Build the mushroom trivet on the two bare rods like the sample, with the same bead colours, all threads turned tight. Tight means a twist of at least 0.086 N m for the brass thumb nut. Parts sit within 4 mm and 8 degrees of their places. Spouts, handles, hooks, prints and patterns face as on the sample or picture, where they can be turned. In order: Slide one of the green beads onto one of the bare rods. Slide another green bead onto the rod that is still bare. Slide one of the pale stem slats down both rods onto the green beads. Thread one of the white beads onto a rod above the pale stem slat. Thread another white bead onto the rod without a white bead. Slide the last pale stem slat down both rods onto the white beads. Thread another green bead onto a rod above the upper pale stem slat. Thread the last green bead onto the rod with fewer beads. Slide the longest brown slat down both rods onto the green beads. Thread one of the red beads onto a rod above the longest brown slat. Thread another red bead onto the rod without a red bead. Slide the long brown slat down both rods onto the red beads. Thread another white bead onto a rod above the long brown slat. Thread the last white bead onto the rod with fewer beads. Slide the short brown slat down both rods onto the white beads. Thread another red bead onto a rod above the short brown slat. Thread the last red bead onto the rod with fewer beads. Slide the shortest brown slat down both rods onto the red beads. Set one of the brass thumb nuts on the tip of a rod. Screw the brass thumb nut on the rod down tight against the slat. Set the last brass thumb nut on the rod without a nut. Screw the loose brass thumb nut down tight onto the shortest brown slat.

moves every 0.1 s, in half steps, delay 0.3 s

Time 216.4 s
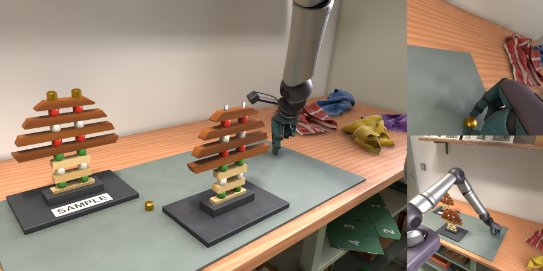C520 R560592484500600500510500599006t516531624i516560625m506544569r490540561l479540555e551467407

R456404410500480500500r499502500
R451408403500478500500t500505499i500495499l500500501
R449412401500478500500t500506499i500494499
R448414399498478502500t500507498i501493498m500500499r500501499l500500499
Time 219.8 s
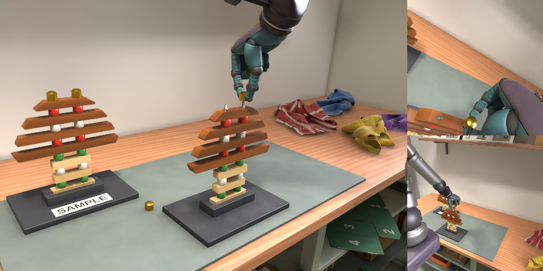C520 R523536409500600500459500591006t516532624i516560625m507545563r490543556l478542551e563416336

hold
R504498501
hold
R502498500
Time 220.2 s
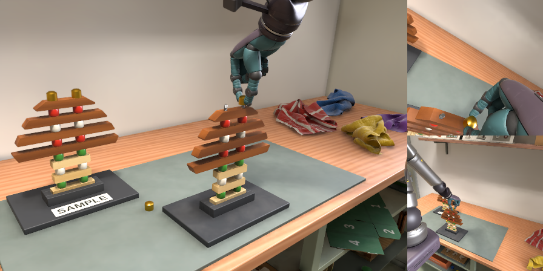C520 R523538410500600500459500591006t515531624i516560625m507545563r490543556l478542551e561417337

hold
hold
hold
Rt501507498i501493498m500500501
Rt500499500i500501500m500500502r500500501l500500501
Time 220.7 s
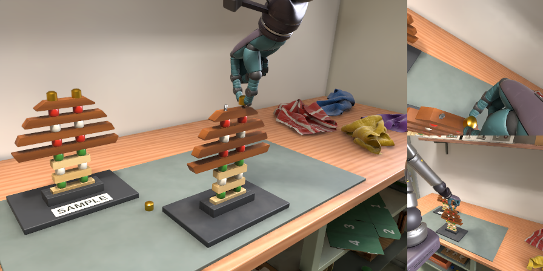C520 R523537409500600500459500591006t515531624i516560625m507545563r490543556l478542551e561417337

Rt499495500i500505500m500500503r500499502l500499502
Rt496496500i503504500r500499503
Rt491499500i508501500m500500502l501499502
Rt488504500i511496500m500500502r500500502l501500502
Rt489507500i510494500
Rt495508500i505493500m500500502r500500501
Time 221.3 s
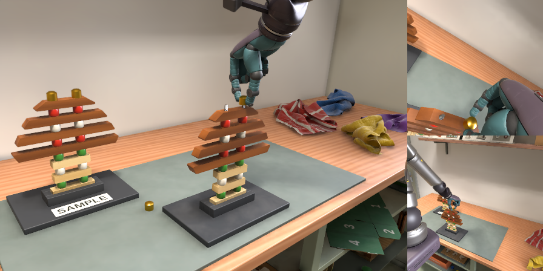C520 R523537409500600500459500591012t513527624i518564625m507545566r490542559l478541553e561417337

Rt502508500i499492499r500500501l500500501
Rt507509499i495491498
Rt509506500i495493498
R504498499t508504499i496495498m500500501r500500501
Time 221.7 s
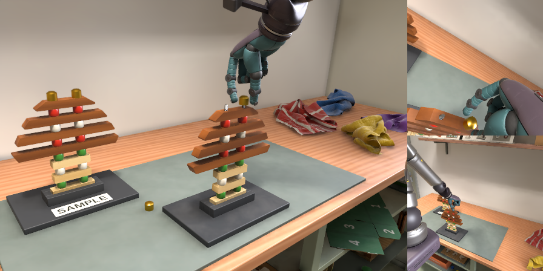C520 R523537409500600500459500591002t502534624i529557625m507545568r490542560l478541555e561417337

Rl500500501
Rt508504498i496495497
Rt508505498i495495497
Rt509506498i495495497
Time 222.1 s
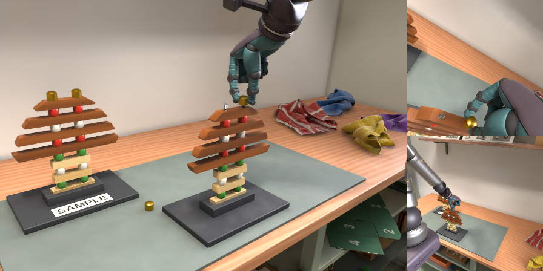C520 R523537409500600500459500591000t506535624i526555625m507544569r490542561l478541555e561417337

Rt509507498i495494498
R504498501t509508498i496494498
Ri497493498
Rt504500500i497500500
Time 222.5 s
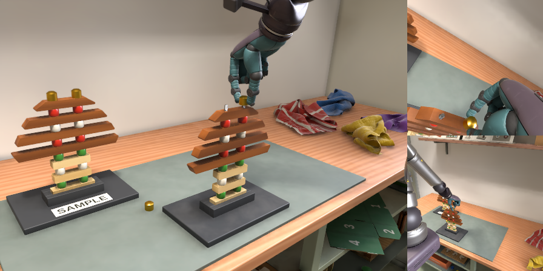C520 R523538409500600500459500591004t510532624i521558625m507545569r490542562l478541556e561417337

Rt502498499i498503499
Rt502495499i499504499
Rt499497499i501504499
Rt493499500i506502500
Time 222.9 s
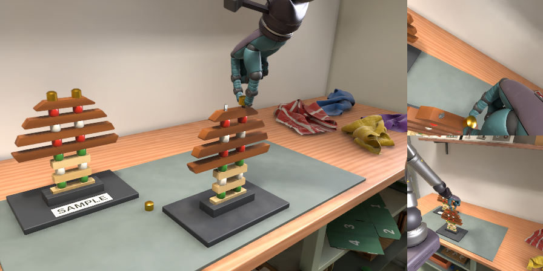C520 R523537409500600500459500591007t516531625i516560626m507545569r490542562l478541556e561417337

Rt488503500i511498500
Rt487506500i513494500
Rt492507500i508493500
Rt499508500i501492500
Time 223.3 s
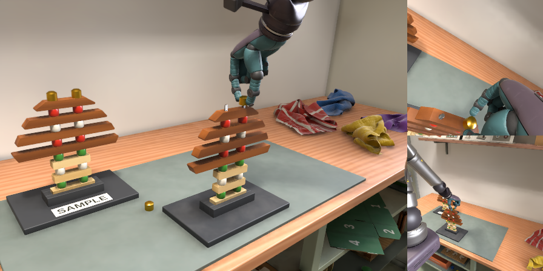C520 R523537409500600500459500591012t512527624i519564625m507545570r490542562l478541556e561417337

Rt505509500i496491499
Rt507509499i494491498
Rt507505500i495494498
Rt507504499i496495498
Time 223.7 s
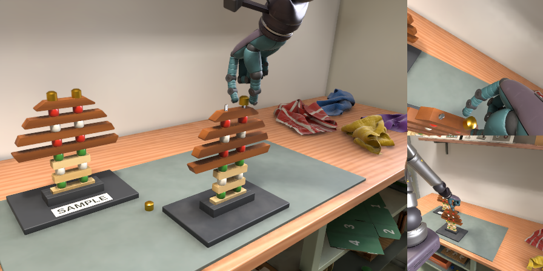C520 R523537409500600500459500591000t503535624i529556625m507545570r490542562l478541556e561417337

Rt508504499i496495498
Rt509504498i496495497
Rt509505498i495495497
Rt510506498i495495497
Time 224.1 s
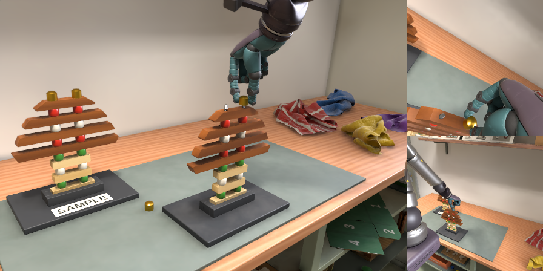C520 R523537409500600500459500591000t505535624i525555626m507545570r490542562l478541556e561417337

Rt509507498i495494497
Rt509508497i496493497
hold
Rt503499500i498502500
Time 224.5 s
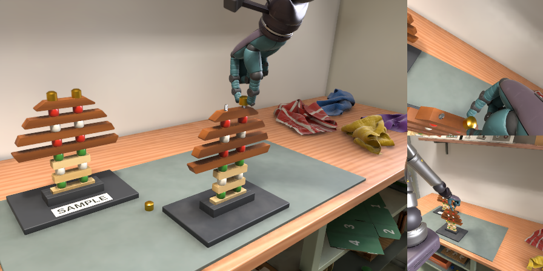C520 R523538409500600500459500591005t510532624i520559625m507545570r490542562l478541556e561417337

Rt501496500i499505500
Rt500495500i500505500
Rt496497500i504503500
Rt490501500i509499500
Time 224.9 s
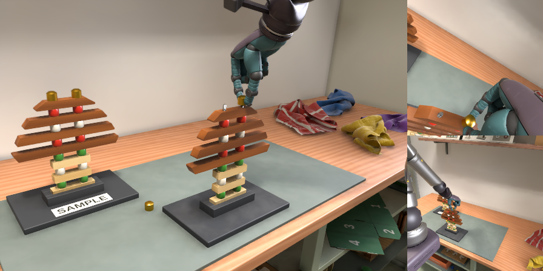C520 R523538409500600500459500591007t516531624i516560625m507545570r490542562l478541556e561417337

Rt487505500i513495500
Rt489507500i511494500
Rt496508500i504493500
Rt503509500i498492499
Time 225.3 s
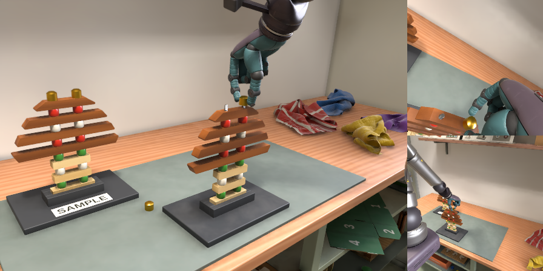C520 R523537409500600500459500591011t510528624i522563625m507545570r490542562l478541556e561417337

Rt507509499i494490498
Rt508505499i495493498
hold
Rt508504499i496495497
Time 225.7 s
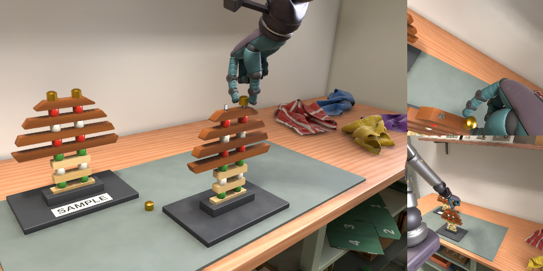C520 R523537409500600500459500591000t504536624i528555625m507545570r490542562l478541556e561417337

Rt508505499i496495497
Rt509505498i495495497
Rt509506498i495495497
Rt509507498i495494498
